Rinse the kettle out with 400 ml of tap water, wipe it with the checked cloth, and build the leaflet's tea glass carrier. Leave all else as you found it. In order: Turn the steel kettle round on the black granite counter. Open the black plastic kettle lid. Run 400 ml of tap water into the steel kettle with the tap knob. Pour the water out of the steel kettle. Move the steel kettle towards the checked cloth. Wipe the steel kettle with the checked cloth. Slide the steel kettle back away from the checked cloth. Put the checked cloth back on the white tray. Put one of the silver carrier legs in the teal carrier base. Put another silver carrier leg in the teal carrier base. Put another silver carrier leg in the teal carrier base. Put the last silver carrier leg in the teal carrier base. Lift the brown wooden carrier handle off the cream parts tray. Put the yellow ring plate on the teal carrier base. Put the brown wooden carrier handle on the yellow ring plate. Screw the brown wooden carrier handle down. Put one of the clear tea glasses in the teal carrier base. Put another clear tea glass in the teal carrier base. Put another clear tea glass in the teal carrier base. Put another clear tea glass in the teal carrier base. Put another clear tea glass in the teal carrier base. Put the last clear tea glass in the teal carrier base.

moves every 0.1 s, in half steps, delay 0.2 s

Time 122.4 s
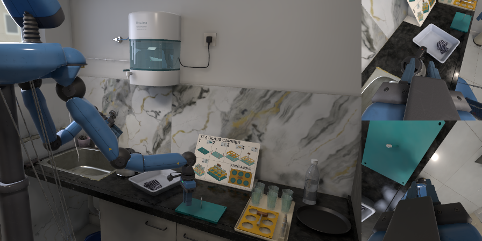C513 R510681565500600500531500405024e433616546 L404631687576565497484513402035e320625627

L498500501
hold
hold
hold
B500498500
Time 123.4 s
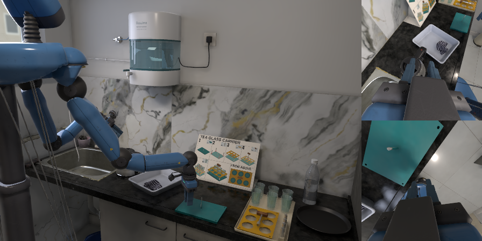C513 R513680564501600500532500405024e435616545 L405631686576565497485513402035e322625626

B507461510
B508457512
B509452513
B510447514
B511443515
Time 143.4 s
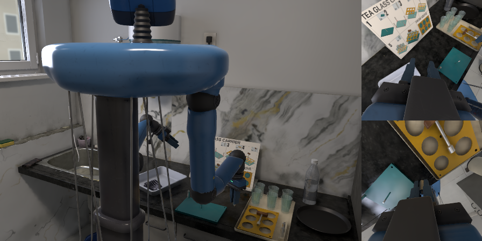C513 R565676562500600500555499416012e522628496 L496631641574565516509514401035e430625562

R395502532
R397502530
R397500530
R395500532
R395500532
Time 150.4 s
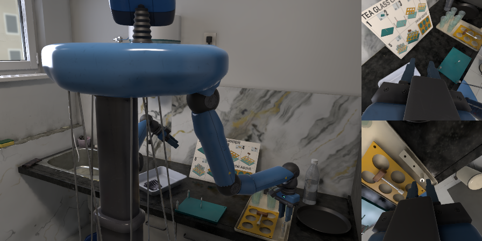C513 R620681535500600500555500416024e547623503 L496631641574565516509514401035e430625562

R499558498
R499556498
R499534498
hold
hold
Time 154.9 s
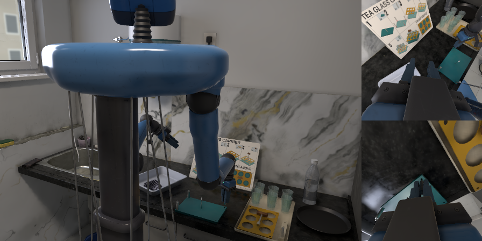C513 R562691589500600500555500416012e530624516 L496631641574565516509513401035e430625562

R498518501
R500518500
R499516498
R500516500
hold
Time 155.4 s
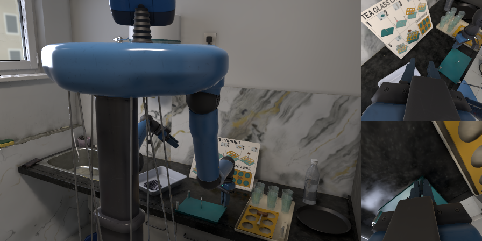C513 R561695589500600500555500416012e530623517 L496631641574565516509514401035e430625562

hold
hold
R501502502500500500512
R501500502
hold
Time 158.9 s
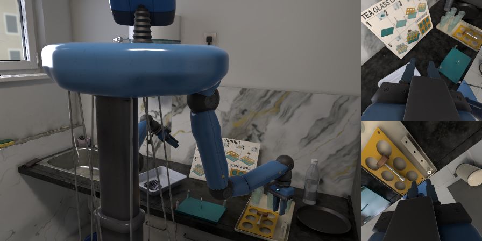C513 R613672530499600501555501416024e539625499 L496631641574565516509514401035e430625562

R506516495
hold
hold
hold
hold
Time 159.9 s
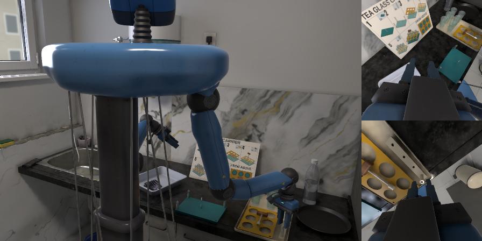C513 R616685526500600500555500416024e541625498 L496631641574565516509514401035e430625562

R500532500
R500510500
hold
R500498500500500500476
hold
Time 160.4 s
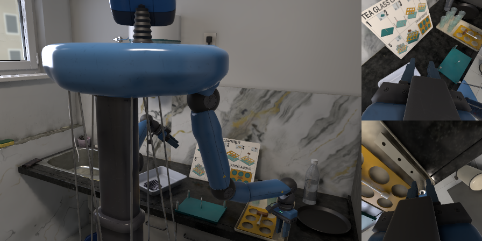C513 R616694526500600500555500416024e541625499 L496631641574565516509514401035e430625562

hold
hold
hold
hold
hold
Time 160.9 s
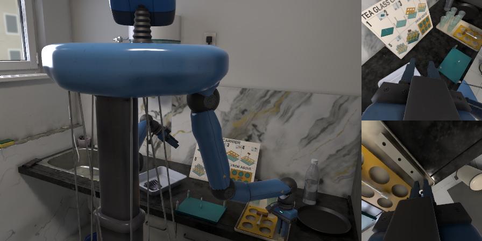C513 R616694526500600500555500416012e541625499 L496631641574565516509514401035e430625562

hold
R499490498
R500476500
R500456500
R496438501
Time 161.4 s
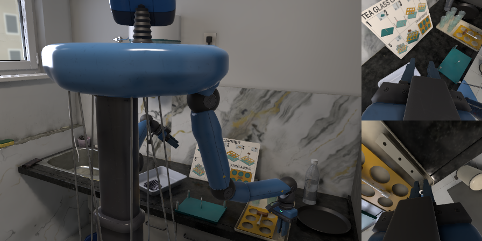C513 R616693526500600500555500416012e541625499 L496631641574565516509514401035e430625562

R475434511
R450444522
R430466531
R416486538
R410496540
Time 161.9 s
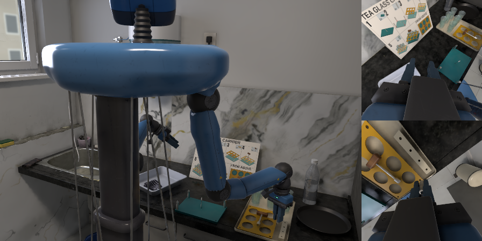C513 R608677530500600500555500416012e537626498 L496631641574565516509514401035e430625562

R410500540
R410500540
R410500540
R409502541
R409502541
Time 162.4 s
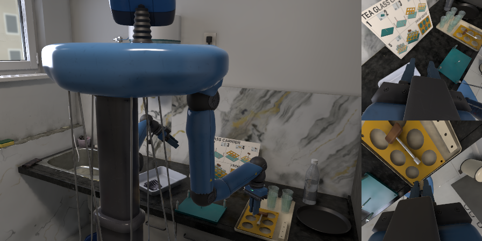C513 R584676541500600500555499416012e522628493 L496631641574565516509514401035e430625562

R409500541
R412502541
R418512539
R425526535
R435550529
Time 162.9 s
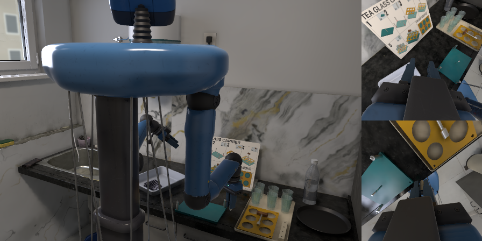C513 R559677552501600500555499416012e516628487 L496631641574565516509514401035e430625562

R450566522
R472554511
R493534504
R500516500
hold
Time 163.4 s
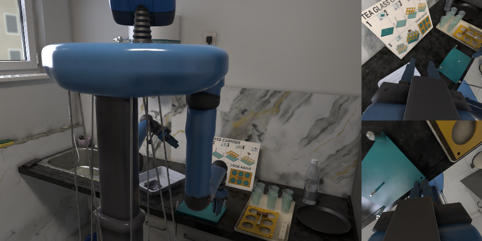C513 R546690558500600500555500416012e516628484 L496631641574565516509513401035e430625562

hold
hold
hold
hold
hold
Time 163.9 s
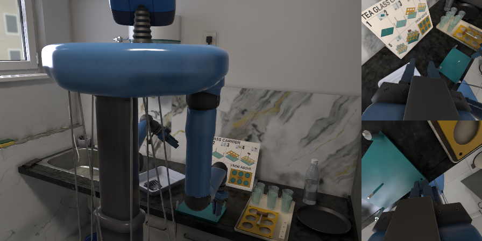C513 R546691558500600500555500416012e516628484 L496631641574565516509514401035e430625562

R498508501
R496516501
R497518500
R499518498
R500518500
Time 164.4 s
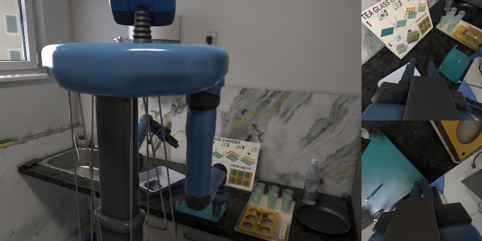C513 R546693558500600500555500416012e516628485 L496631641574565516509514401035e430625562

R500516500
R500510500
hold
hold
hold
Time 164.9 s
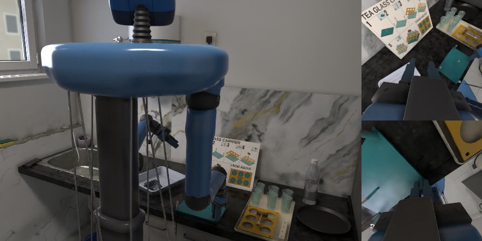C513 R546696558500600500555500416012e516628485 L496631641574565516509514401035e430625562

R500504500500500500512
R500500500
hold
hold
hold
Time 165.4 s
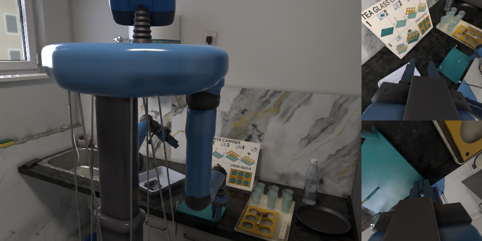C513 R546696558500600500555500416022e516628485 L496631641574565516509513401035e430625562

hold
hold
hold
R500466500
R503434500500500500506
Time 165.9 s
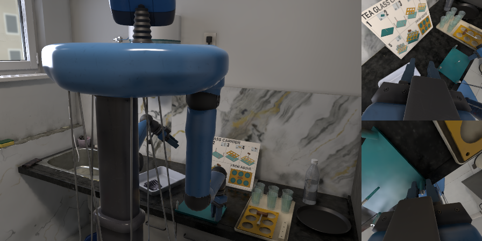C513 R546697558500600500555500416024e516628485 L496631641574565516509514401035e430625562

R518430500500496500500
R540442500500492500500
R564466501500484500500
R584488499500478500500
R592498500497474500500
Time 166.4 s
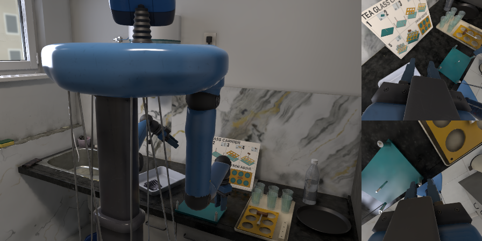C513 R552682558500600501559501419030e516628486 L496631641574565516509514401035e430625562

R595500500499472498500
R595500500499472498500
R595500500499472498500
R593500501500472500500
R592502500500474500500
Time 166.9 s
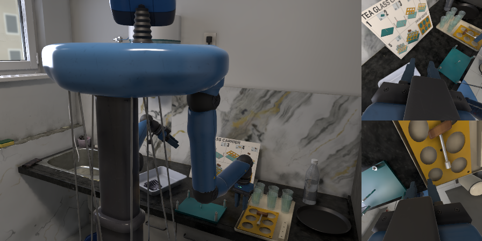C513 R578681558499600500577500437030e524628497 L496631641574565516509513401035e430625562

R584514499500478497500
R571526500500482497500
R541518499
R513504500
hold
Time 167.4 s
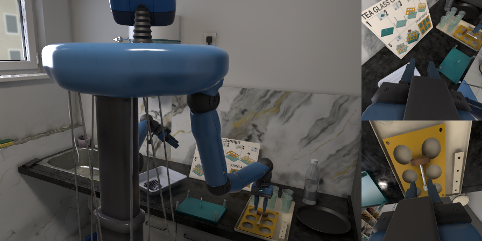C513 R600685558499600500589501454030e538625507 L496631641574565516509514401035e430625562

hold
hold
hold
hold
R497522500
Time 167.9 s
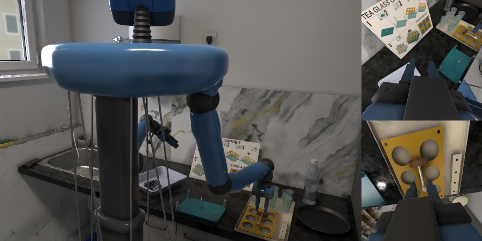C513 R601685558500600500589500454030e539624507 L496631641574565516509514401035e430625562

R495542497
R495556497
R499558498
R500536500
hold
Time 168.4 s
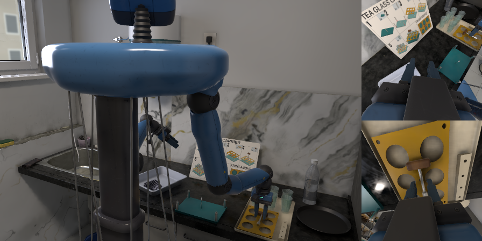C513 R600695558500600500589500454030e539624507 L496631641574565516509514401035e430625562

hold
R500498500500498500470
hold
hold
hold
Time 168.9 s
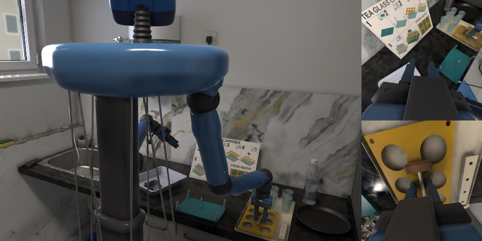C513 R600698558500600500589500455030e540624508 L496631641574565516509514401035e430625562

hold
hold
hold
hold
R500456500 L533514493486504502505
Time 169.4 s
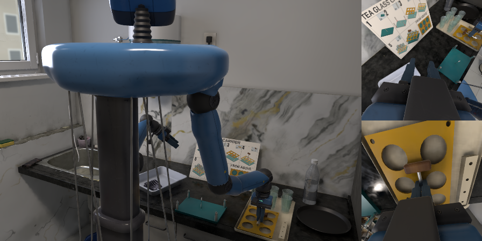C513 R600698558500600500589500455007e539624508 L496631641574565516509514401035e430625562

R497416500503500500500 L566530485469508503500
R485418507510490499500 L577532479463508506500
R473440515518480500500 L574528473464506507500
R466452519521476500500 L572526467465508509500
R460458518521476500500 L571522463467508510500
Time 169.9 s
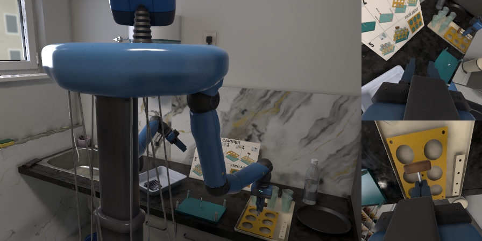C513 R598683559501600506592502460007e537625505 L510637637572569497504491400040e435623569

R459464520523476502500 L570518459466506513500
R457470521524476500500 L569516454468506515500
R456474522524476500500 L566512448467508517500
R454476521521476500500 L562510444469508519500
R453474519523476499500 L558506442469506519500
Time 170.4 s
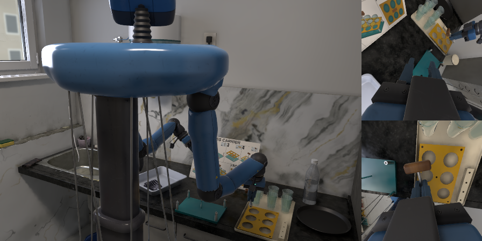C513 R587673565497596527598508483007e529627499 L530643626562572469501460408040e448616578

R453472519523476499500 L557502438470506520500
R452472518523476499500 L552498432474508522500
R452470518526476499500 L548498430474508522500
R451466516526476499500 L545494427474506525500
R452464515524478498500 L540490424477508528500
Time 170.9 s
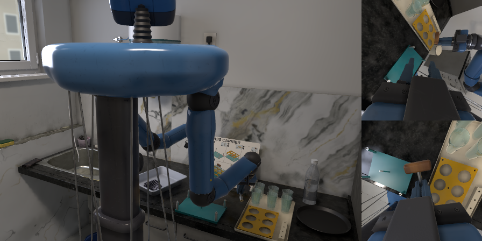C513 R574665570490589545599507508007e521628493 L546644608544571445506436423040e463607583

R451464513524478498500 L536488422477508528500
R454464511523480496500 L531486426480506525500
R471476506514488498500 L518490453489504515500
R489492502506496500500 L504496486497502505500
R498498501
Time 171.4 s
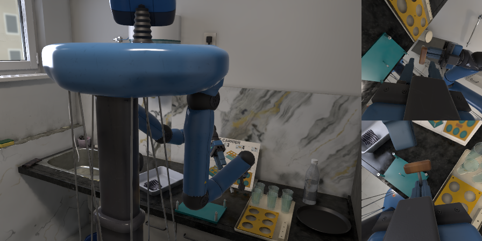C513 R561656574482577561596500529007e514628486 L556641587523565428519424437040e478597582

hold
hold
hold
hold
hold
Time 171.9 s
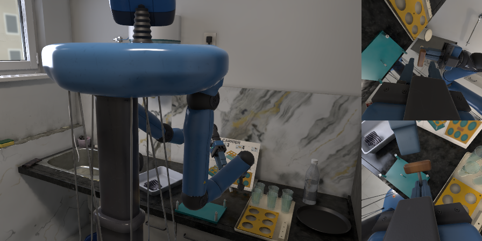C513 R560656574481577561596500530007e513628486 L556641587522565427519424438040e479595582

hold
hold
L500500503
hold
L500500500
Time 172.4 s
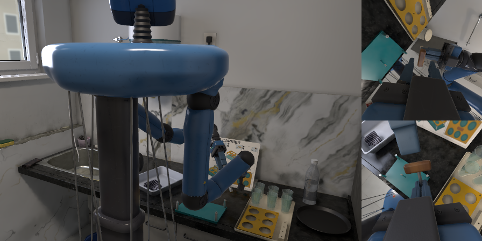C513 R560656574481577561596500530007e513628486 L556641587522565427519424438040e479596582

hold
hold
L504512483
L509526471
L511530467
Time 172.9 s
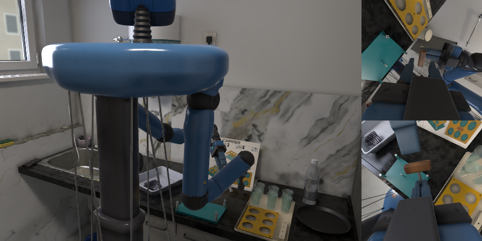C513 R560656574481577561596500530007e513628486 L556642587522565427519424438040e479595582

L511526467
L506516479
hold
L500500500
L500500500500500500460
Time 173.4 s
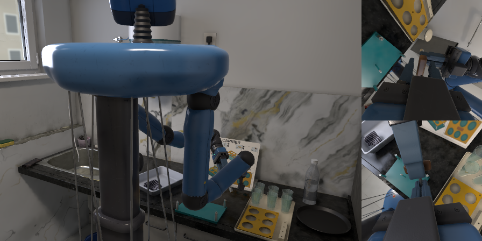C513 R560656574481577561596500530007e513628486 L559648580522565427519424438040e480597578

hold
hold
hold
hold
hold
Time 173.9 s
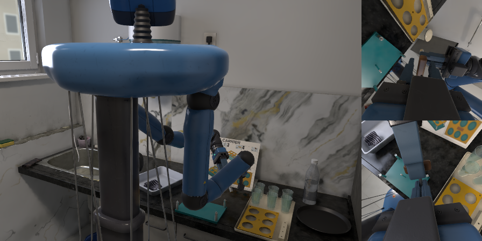C513 R560656574481577561596500530007e513628486 L559648580522565427519424438033e480597578

hold
hold
hold
hold
R500500500500500500533
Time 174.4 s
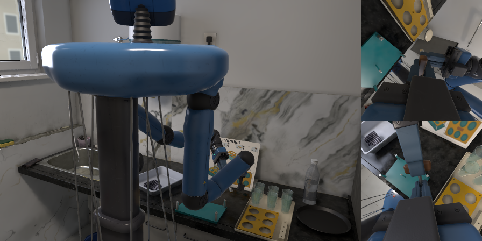C513 R560656574481577561596500530007e513628486 L559648580522565427519424438017e480597578

hold
hold
hold
hold
hold
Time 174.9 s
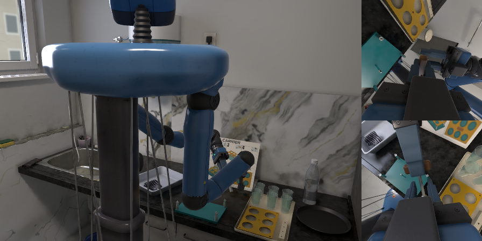C513 R560656574481577561596500530037e514628486 L559648580522565427519424438017e480597578

hold
hold
R508470475
R516448454498502501518 L497502503503500500500
R528484468490510503500 L483514517514498501500
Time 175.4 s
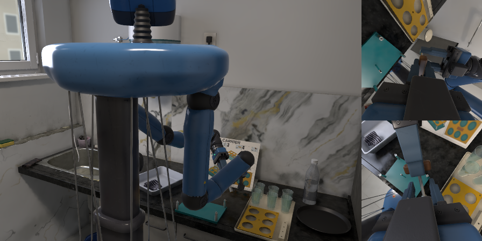C513 R561655573481577561595500530040e514628486 L559648580522565427519424438017e480597578

R539532490481518506500 L469526532527494503500
R544552499477522507500 L460530540531490505500
R546554498475522508500 L456526541532490507500
R544550496475522505500 L456518541532490507500
R544548493477524504500 L454512539532488504500
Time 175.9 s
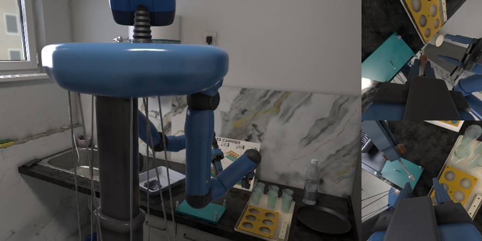C513 R570658568485584552598508516058e517628489 L551654587523579443525439425017e473605575

R543546492476524502500 L452506536531486502500
R542544490476524502500 L449500533530484504500
R541540489476522502500 L448494534530484504500
R541538489474522501500 L443490535530482504500
R541538489476524500500 L441484532528482502500
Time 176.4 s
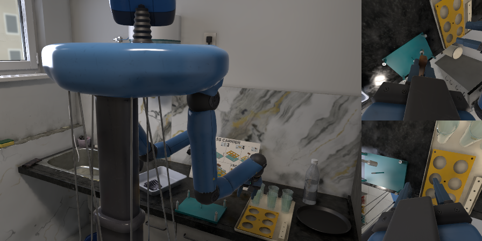C513 R583671566491593534599513491058e525628496 L538656598526593473538465414017e461615568

R541536486477524498500 L438478529528480502500
R539532485476522497500 L436474526528480502500
R538528483475522495500 L434468522527480501500
R538524483475522495500 L433464520526478499500
R535522483478522495500 L429460519526476499500
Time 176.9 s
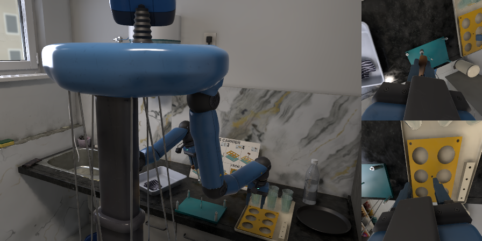C513 R594682562496599513594508467058e534626503 L521650606527596504554489417017e448623559

R521512490486514496500 L426456516526476499500
L424452513524476498500
R499498498 L420448508521476497500
L422448504521476497500
L453468501514486498500
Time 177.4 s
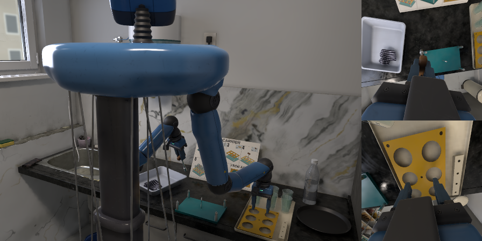C513 R600685559500600500589500454058e539624508 L500638611525591533572506431017e435627550

L487490500
hold
hold
hold
hold
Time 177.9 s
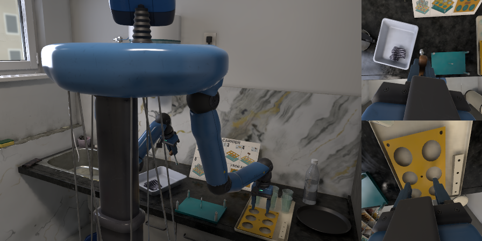C513 R600685559500600500589500454058e539624508 L492632611522588542578510438017e429628545

hold
L499498498500498500500
hold
R500514500 L500500500500500500500
R497538497
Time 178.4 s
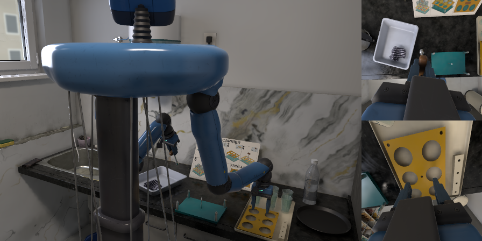C513 R600685559500600500589500454058e539624508 L492632611522588542578510438017e429628546

R498558494
R499568496
R499554498
R500524500
R500504500
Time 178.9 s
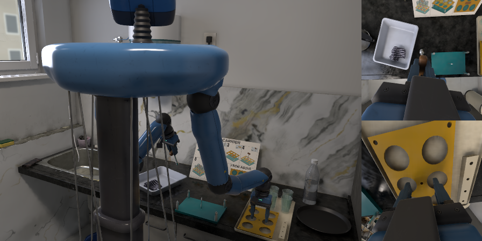C513 R599699558500600500589500454058e539624508 L492632611522588542578510438017e429628546

hold
R499500498500500500460
R500500500500500500460
R500500500500500500460
hold
